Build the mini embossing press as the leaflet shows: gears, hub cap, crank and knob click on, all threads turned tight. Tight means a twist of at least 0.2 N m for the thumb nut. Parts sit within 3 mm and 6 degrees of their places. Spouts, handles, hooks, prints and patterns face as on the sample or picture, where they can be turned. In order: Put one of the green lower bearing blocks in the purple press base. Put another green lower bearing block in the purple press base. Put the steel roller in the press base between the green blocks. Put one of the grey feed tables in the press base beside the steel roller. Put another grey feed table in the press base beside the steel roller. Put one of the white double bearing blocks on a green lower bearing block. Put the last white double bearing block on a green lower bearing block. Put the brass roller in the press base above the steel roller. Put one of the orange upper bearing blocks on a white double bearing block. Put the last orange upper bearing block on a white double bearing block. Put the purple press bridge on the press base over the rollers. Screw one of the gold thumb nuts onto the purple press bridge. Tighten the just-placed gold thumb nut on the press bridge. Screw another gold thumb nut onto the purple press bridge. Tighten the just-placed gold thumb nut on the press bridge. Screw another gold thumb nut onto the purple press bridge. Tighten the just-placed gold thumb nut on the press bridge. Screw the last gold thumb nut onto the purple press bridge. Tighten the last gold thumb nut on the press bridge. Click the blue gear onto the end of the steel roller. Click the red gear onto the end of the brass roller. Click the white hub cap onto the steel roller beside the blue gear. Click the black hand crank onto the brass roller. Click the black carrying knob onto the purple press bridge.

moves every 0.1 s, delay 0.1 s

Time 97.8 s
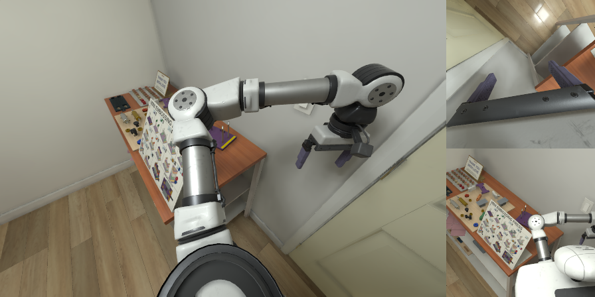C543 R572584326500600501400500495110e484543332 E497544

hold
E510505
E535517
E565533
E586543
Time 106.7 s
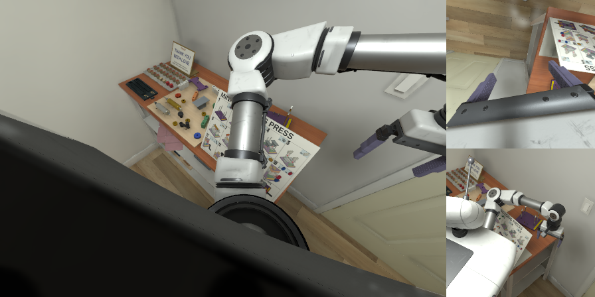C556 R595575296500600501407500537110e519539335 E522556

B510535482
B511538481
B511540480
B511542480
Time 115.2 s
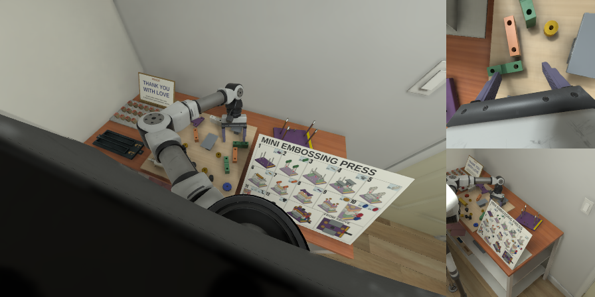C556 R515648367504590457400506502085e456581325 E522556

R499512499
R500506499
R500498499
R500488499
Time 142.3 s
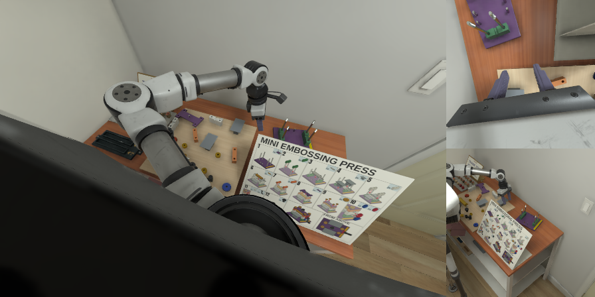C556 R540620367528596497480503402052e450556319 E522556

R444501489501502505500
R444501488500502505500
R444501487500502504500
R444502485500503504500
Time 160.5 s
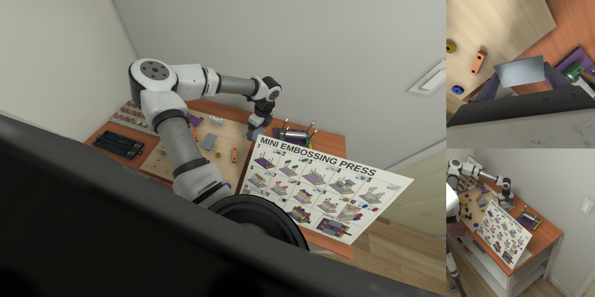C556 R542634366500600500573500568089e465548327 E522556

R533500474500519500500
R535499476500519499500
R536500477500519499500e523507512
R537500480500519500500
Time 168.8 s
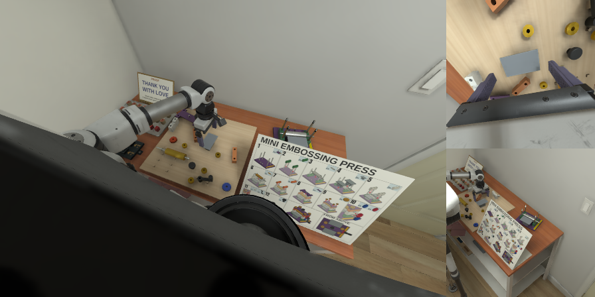C556 R484635363500600500457500410110e429565294 E522556

Re507466503
Re509463503
Re512462504
R500500500e513464504
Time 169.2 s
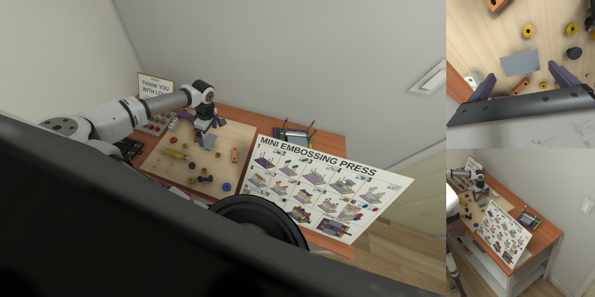C556 R484635363500600500457500410110e431554295 E522556

Re514468504
hold
Re505490501
hold
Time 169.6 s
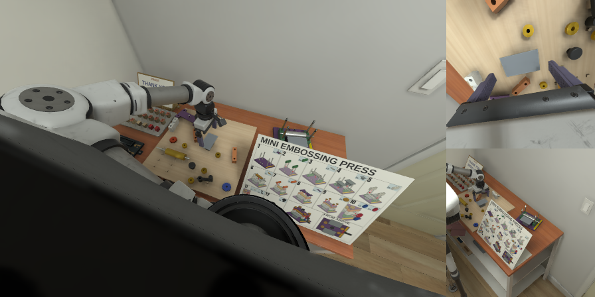C556 R484635363500600500457500410110e436542296 E522556

hold
hold
R499507500e494512499
R499515500e491524501
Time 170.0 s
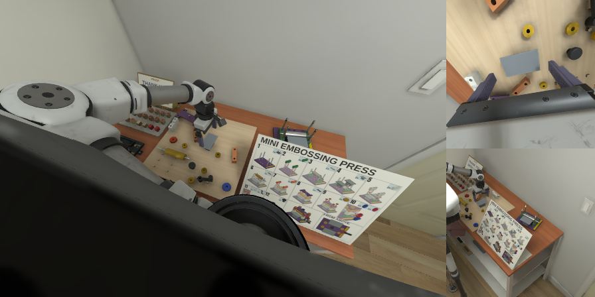C556 R484635363500600500457500410110e437540296 E522556

R499520500500499500500e493524503
R500520500
R500518500
R500515500
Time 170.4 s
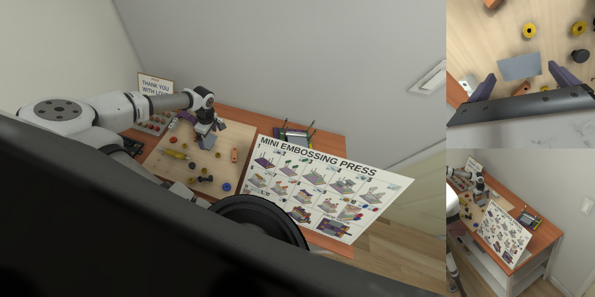C556 R484642363500600500458500409110e434549297 E522556

R500509500
hold
hold
R501500500501500500466
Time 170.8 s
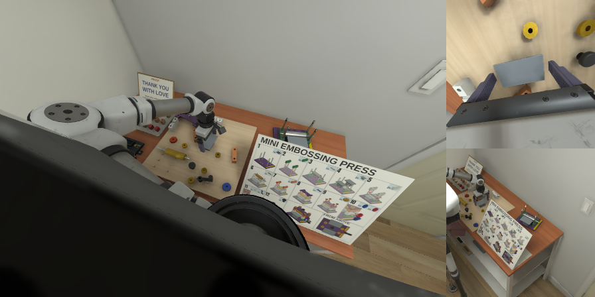C556 R484646363500600500458500409110e434551298 E522556

hold
hold
hold
hold
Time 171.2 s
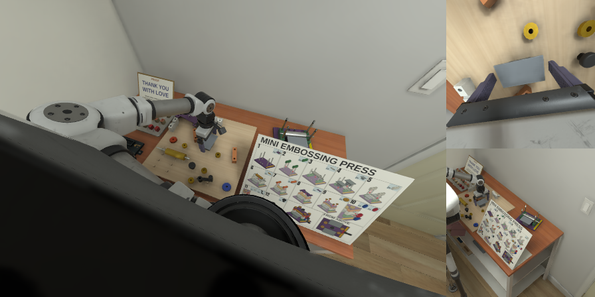C556 R484646363500600501458501409105e434551298 E522556

hold
hold
hold
R500492500500500500490
R501482501500501500490
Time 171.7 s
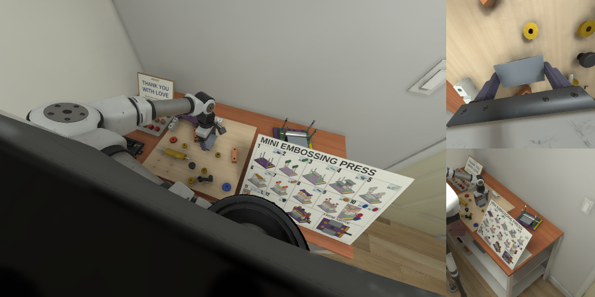C556 R484646363500600501458501409089e434551298 E522556

R506468503500504500490
R513459506500507500500
R518452508499509500500e504493503
R522450510499510500500e506496507
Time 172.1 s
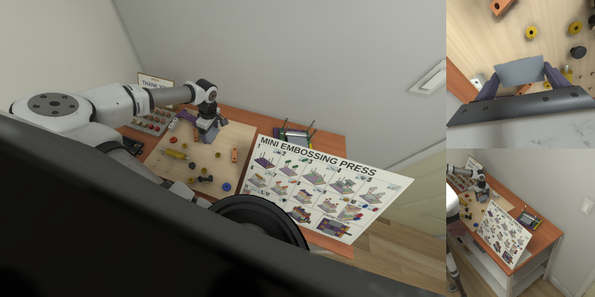C556 R488632365500600501452501412089e435545297 E522556

R527453512500511500500e511495513
R534457514500512500500e514501521
R540465516500514500500e519505528
R545474518500515500500
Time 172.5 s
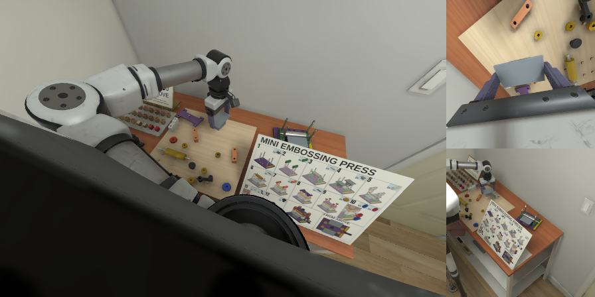C556 R500613370500600500438500421089e439544302 E522556

R549483519500516500500
R552489520500515500500
R553496520500515500500
R553500519501515500500
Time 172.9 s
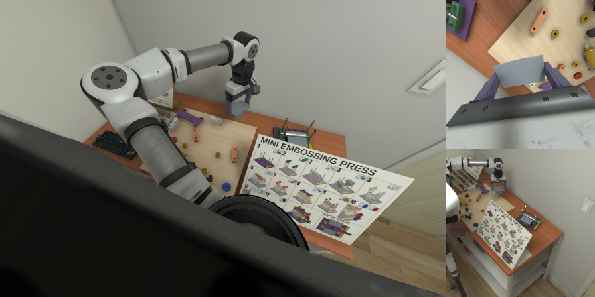C556 R520606378500600500423500437089e452544316 E522556

R554501518501516500500
R554500517501515500500
R554500516500515499500
R554500515500515499500
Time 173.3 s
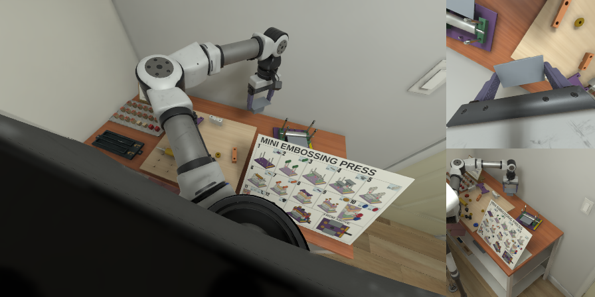C556 R542606386500600500411500455089e469547329 E522556

R555500515500515500500
R555500514501515500500
R555502512501516500500
R555506510501516500500
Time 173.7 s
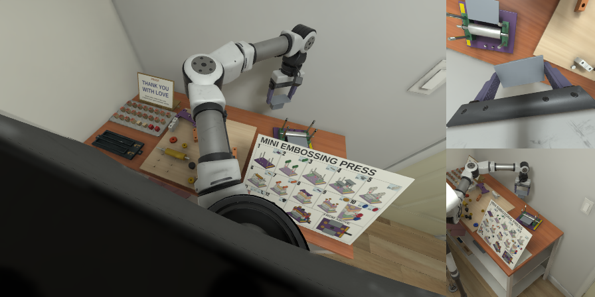C556 R565606392500600500403500476089e490550338 E522556

R553515506501516500500
R548525502501515500500
R538536496500514499500
R528544492500512499500
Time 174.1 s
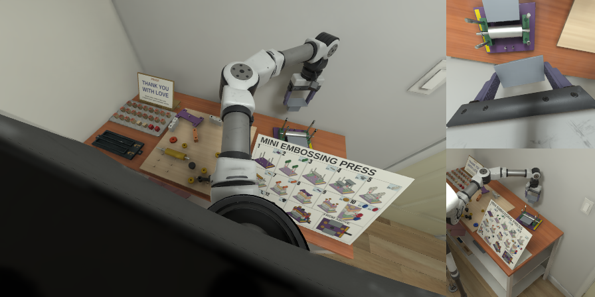C556 R586614394500600500400500498089e511556341 E522556

R517547488500509500500
R510544487500507500500
R504533489500505500500
R501521493
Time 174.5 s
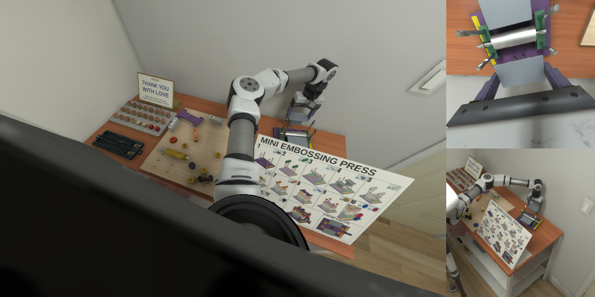C556 R593632389500600500401500511089e517565342 E522556

R500510496
hold
hold
hold
R500500500
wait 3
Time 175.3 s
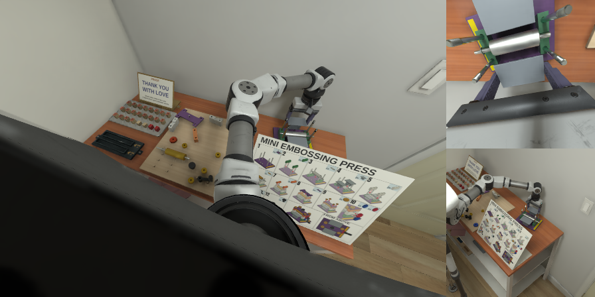C556 R593636388500600500401500512089e516568342 E522556

hold
R500500500500501500500e501491499
Re504481498
Re506473496
Re508470495
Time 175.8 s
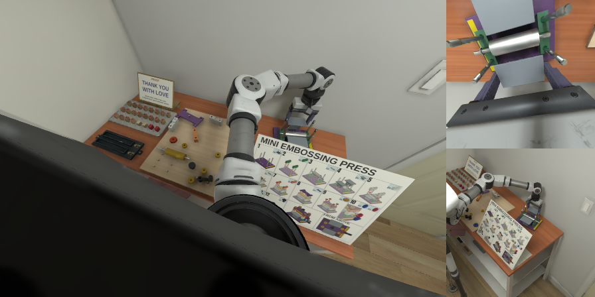C556 R593637388500600500401500513089e517565342 E522556

Re511471494
Re515467492
R500497501e515468490
Re514477491
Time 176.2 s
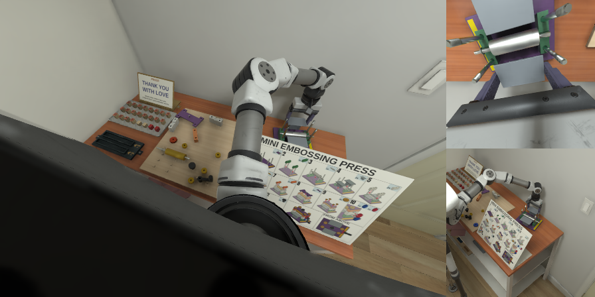C556 R593637388500600500401500513089e522553340 E522556

Re513480491
hold
hold
hold
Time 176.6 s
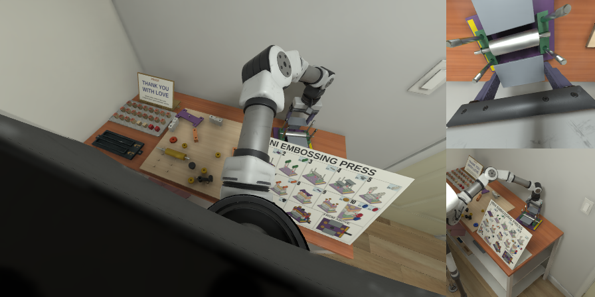C556 R593636388500600500401500513089e527546337 E522556

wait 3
R500504501500499499500
R500507502
R500507501e497508503
R501505500e496509503
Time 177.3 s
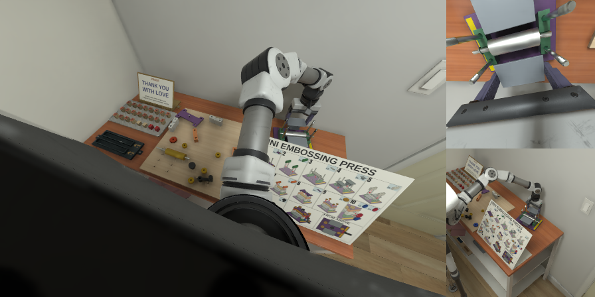C556 R593638388501600500401501512089e526547337 E522556

R500506500e495509503
R500506500e495509503
R500507500e497509503
R500508500e498508502
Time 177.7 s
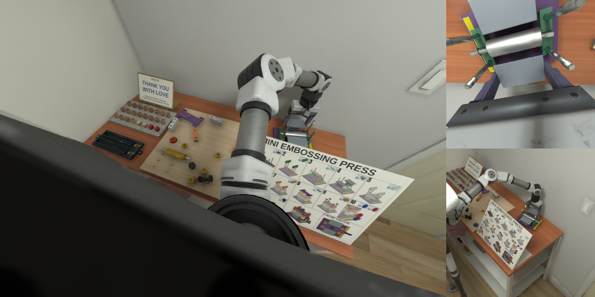C556 R593641388501600500401501512089e525551338 E522556

R500508500e500507502
R500508500
R500505500
hold
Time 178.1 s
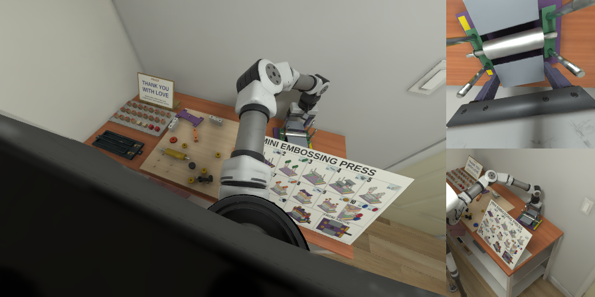C556 R593644388501600500401501512089e524554339 E522556

hold
R500500500500500500510
hold
hold
hold
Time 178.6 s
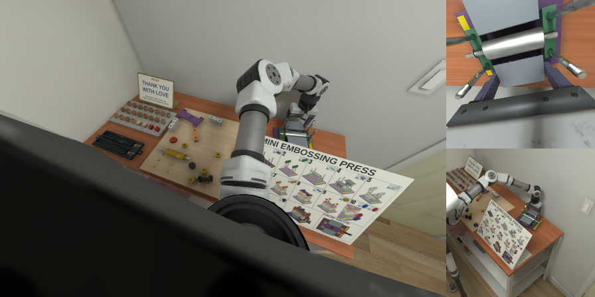C556 R593644388501600500401501512097e524554339 E522556

hold
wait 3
R500491500e495499500
R500482500e492499501
R500472500
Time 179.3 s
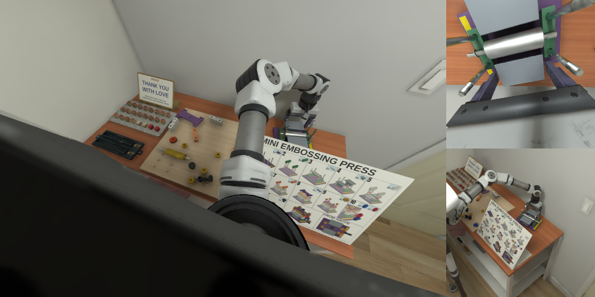C556 R593642388501600500401501512099e524554339 E522556

R500468500
R500464500
R498465500500500500487
R489469500500498500500
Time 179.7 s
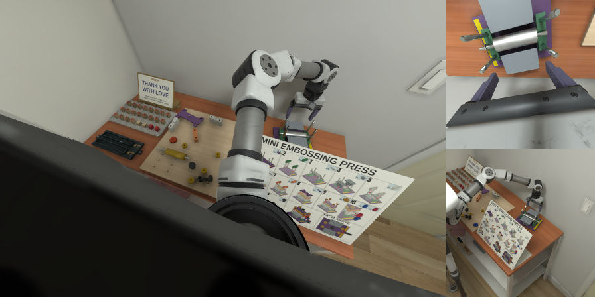C556 R593628388501600500401501512099e521549338 E522556

R478476501500496500500e476488499
R461485502500492500500e461492500
R449492503499488500500e450498500
R442497504499486500500e447498497
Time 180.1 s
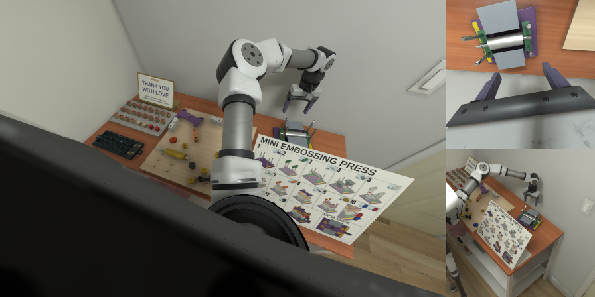C556 R581620389501600501400501504086e512543338 E522556

R441499504499486500500e447503496
R442500503500486500500e450501492
R442501503500485500500e454499489
R442501503500485500500e455504488
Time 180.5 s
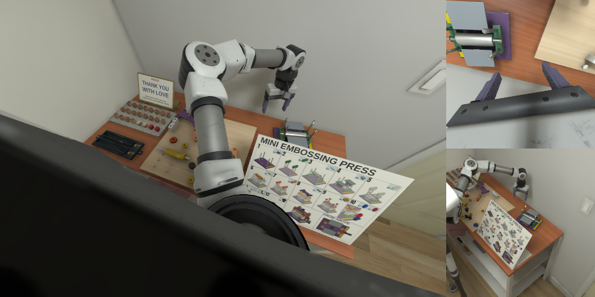C556 R557619390501600501401501483086e490543336 E522556

R441500504499485500500e456505486
R441501504499485500500
R441501504500485501500
R442501503500486501500
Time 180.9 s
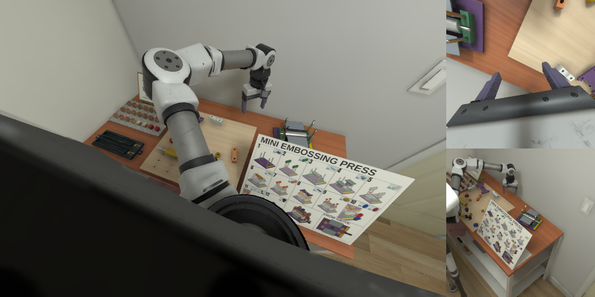C556 R533619391501600500407501462086e472544330 E522556

R442501503500486500500
R441501503499485500500
R441502504499485500500
R442502504500485501500
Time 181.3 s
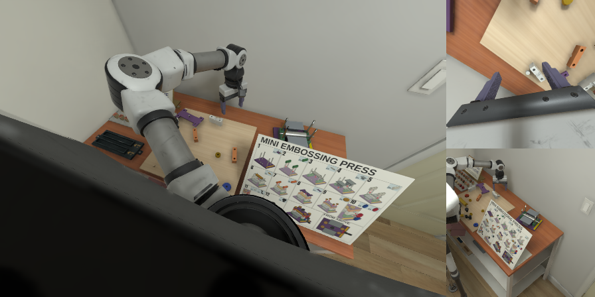C556 R509620392501600500417501444086e459543322 E522556

R442502503500485501500
R441501503500485500500
R441502504500485500500
R442503504500486500500e486500486
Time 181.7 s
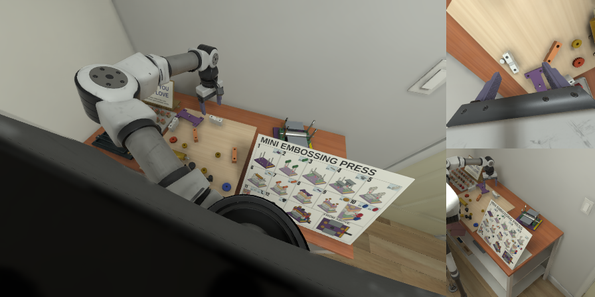C556 R484620394501600500431501427086e449544314 E522556

R442504503500486501500e488502489
R442506503500485501500
R443511503500485500500
R445518504500485500500
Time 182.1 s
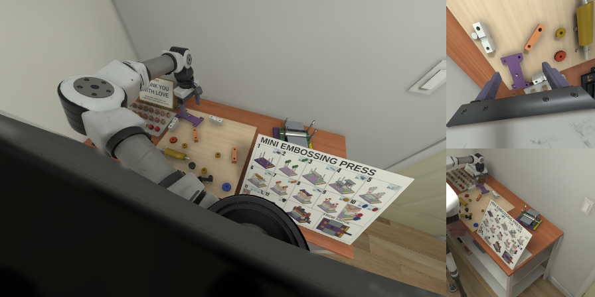C556 R461623395500600500448500415086e444546309 E522556

R448524503500486501500
R454529502500488501500
R462531502500489500500
R474526502500492500500
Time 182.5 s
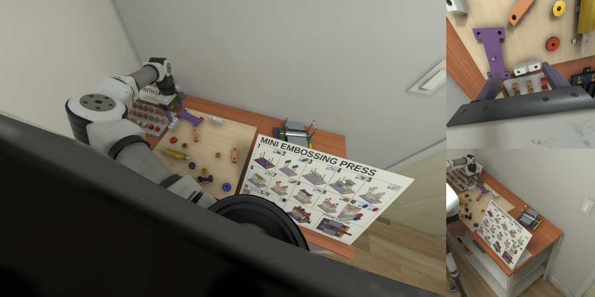C556 R440633396500600500465500406086e440554308 E522556

R484518502500495501500
R493509501
hold
R500500500
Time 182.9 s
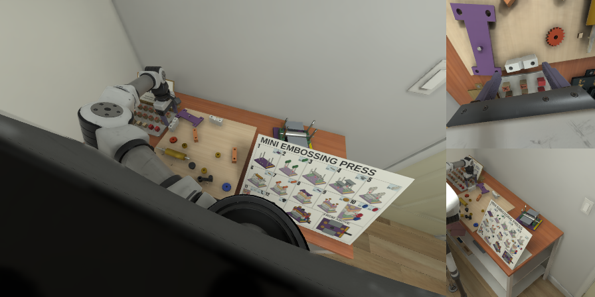C556 R434640396500600500471500404086e440560309 E522556

hold
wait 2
R499507499
R499514498501499500500
R499520498501499501500
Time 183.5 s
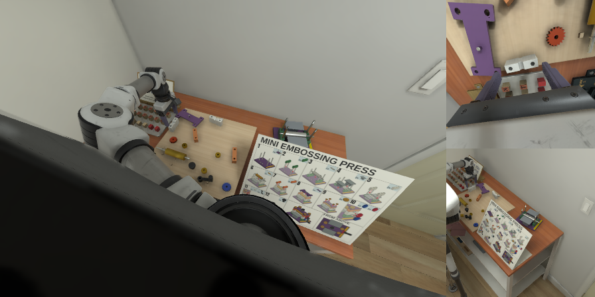C556 R434641396500600500471500404086e440560309 E522556

R500519499
R501518500
R500515500
R500509500
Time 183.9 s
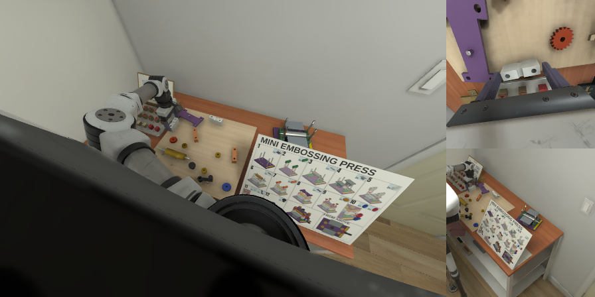C556 R434649396499600501472500404086e439564309 E522556

hold
hold
R500500500500500500476
hold
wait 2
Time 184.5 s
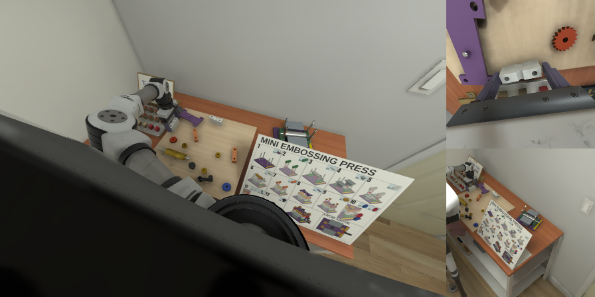C556 R434650396499600501472500404086e439565310 E522556

hold
hold
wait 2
R501492500
R503483499
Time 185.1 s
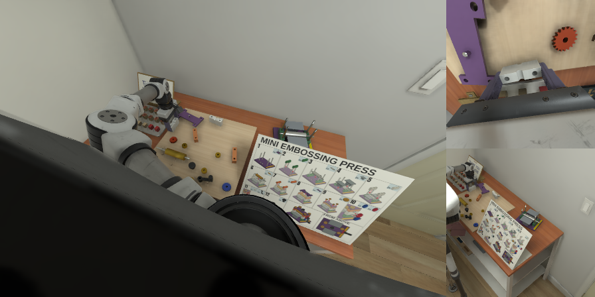C556 R434650396499600501472500404075e439565310 E522556

R514473498500499500500
R526467496
R537465495500499500500
R542466494500499499500e505469496
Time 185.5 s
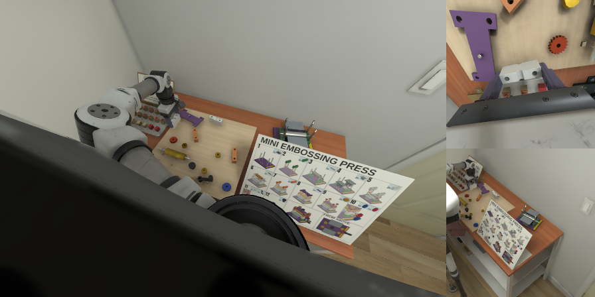C556 R439641395499600501473501404075e439558308 E522556

R546470494499498499500
R549474494
R552479493500498500500
R553483493e505492502
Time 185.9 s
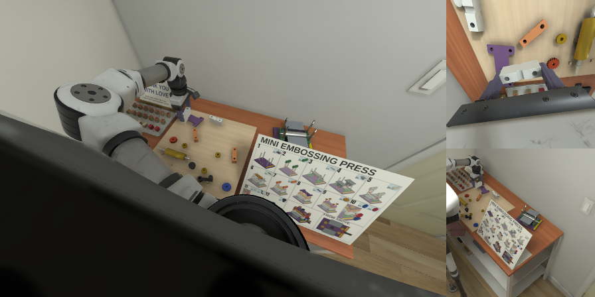C556 R458628393499600500475500403075e442546307 E522556

R554487493500498499500e506497505
R554490493e507502509
R555491492499498500500e509503511
R555492492500498500500
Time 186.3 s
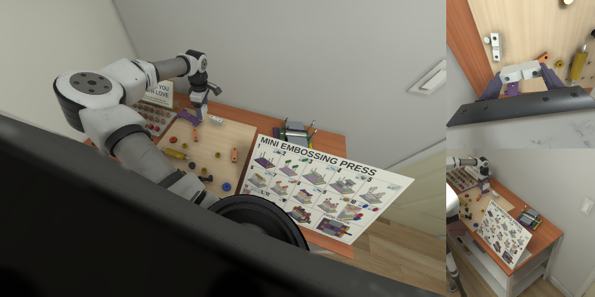C556 R480622390499600501477501403075e445544309 E522556

R555493493500498499500
R556494493500498499500e517501517
R556494492e517508519
R555495492500499500500e520507520
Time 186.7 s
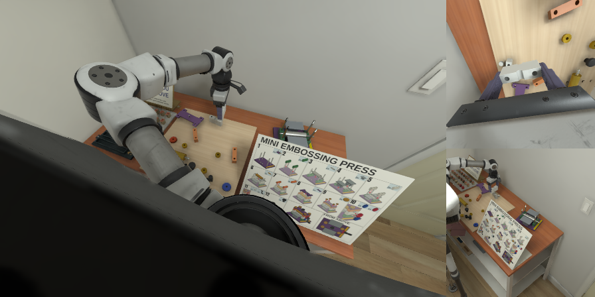C556 R503619387500600501480501402075e451544315 E522556

R555496493500498500500e525499519
R556496493500498499500
R555496492500498499500
R555496492
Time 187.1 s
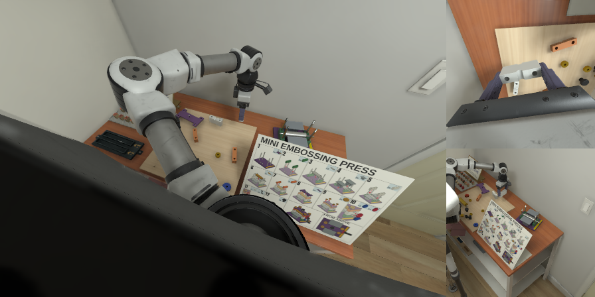C556 R526618384500600501483501402075e461544323 E522556

R555497492500498500500
R556499492500498500500
R556500493500498500500
R555500493
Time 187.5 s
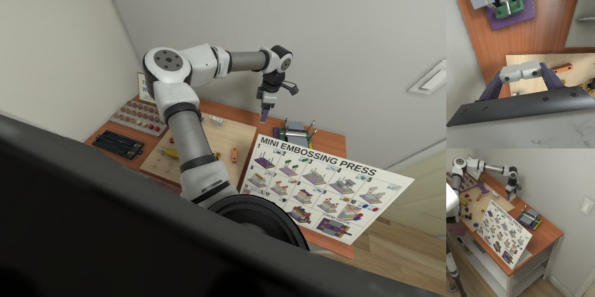C556 R549617381500600501485501401075e475544331 E522556

R551502493500499499500
R546503493501498499500
R534503495
R522503497
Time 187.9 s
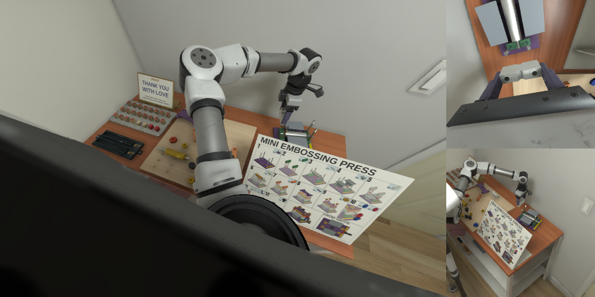C556 R570617378501600501487501401075e491546337 E522556

R510502499
hold
hold
hold
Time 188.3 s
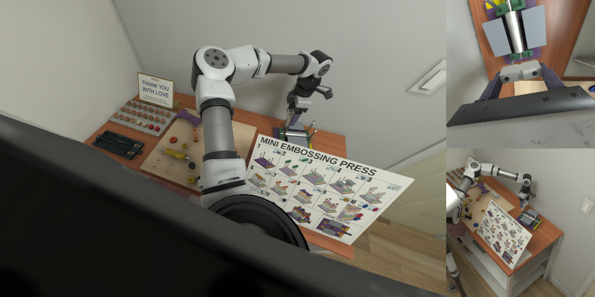C556 R576618377501600501488501401075e496546338 E522556

hold
R500500500
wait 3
R500503500500500501500
R499506500
R500506500500500501500
R500504500
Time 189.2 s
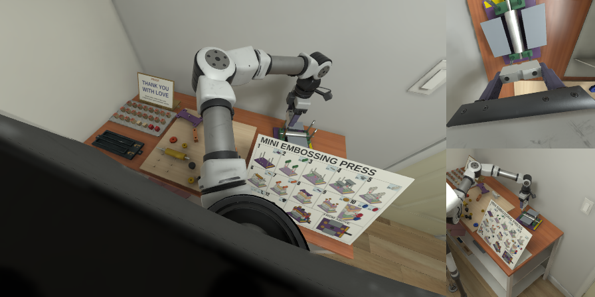C556 R576620377500600501488501401075e496547338 E522556

R500505500
R499507500
R500508500
R500509500
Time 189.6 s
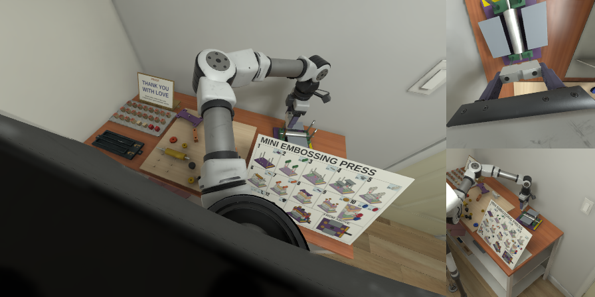C556 R576622377500600501488501401075e496548338 E522556

R500510500
R500509500
R500505500
hold
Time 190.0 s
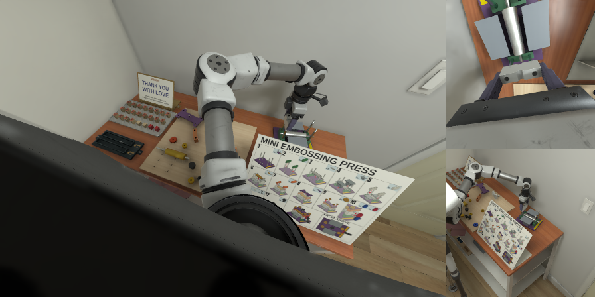C556 R576626377500600501488501401075e496550339 E522556

R500500500
hold
R500501500
R500506500
R500514499
R500523499
